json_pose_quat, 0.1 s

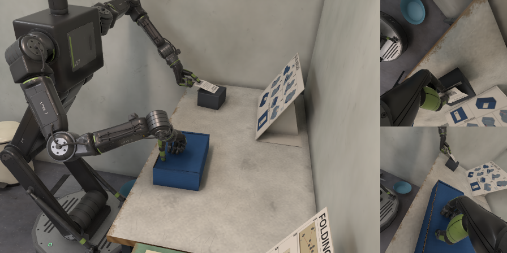R 476 -118 866, -6 3 -100, 12 99 3, 37, tips 14 20 124, 21 71 125, 4 72 126, -12 72 121, -28 74 109. L 406 483 876, 98 -7 -17, 18 10 98, 0, tips 16 -40 123, 18 -50 125, 6 -45 63, -10 -43 56, -22 -42 51. Base. Camera 849 -1095 1614, -25 82 -52, 95 31 4
{"right": {"position": [0.476, -0.118, 0.866], "rotation": [0.029, -0.059, -0.998, -0.015], "gripper": 0.037, "thumb": [0.014, 0.020, 0.124], "index": [0.021, 0.071, 0.125], "middle": [0.004, 0.072, 0.126], "ring": [-0.012, 0.072, 0.121], "little": [-0.028, 0.074, 0.109]}, "left": {"position": [0.406, 0.483, 0.876], "rotation": [0.495, 0.531, 0.550, 0.412], "gripper": 0.000, "thumb": [0.016, -0.040, 0.123], "index": [0.018, -0.050, 0.125], "middle": [0.006, -0.045, 0.063], "ring": [-0.010, -0.043, 0.056], "little": [-0.022, -0.042, 0.051]}, "base": [0.000, 0.000, 0.000]}

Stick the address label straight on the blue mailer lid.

{"right": {"position": [0.475, -0.118, 0.868], "rotation": [0.034, -0.058, -0.998, -0.011], "gripper": 0.039, "thumb": [0.015, 0.021, 0.125], "middle": [0.004, 0.082, 0.129]}, "left": {"position": [0.404, 0.461, 0.914], "rotation": [0.494, 0.531, 0.551, 0.412], "thumb": [0.017, -0.050, 0.120], "index": [0.019, -0.037, 0.119], "ring": [-0.011, -0.042, 0.056]}}
